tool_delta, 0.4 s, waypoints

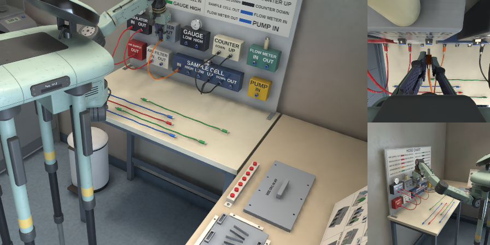R -50 712 1864, 14 96 24, 87 0 -50, 11. Base. Camera 984, 4 54 84, 100 -8 0

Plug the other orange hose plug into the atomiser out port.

R513499504500500500489 B500500500
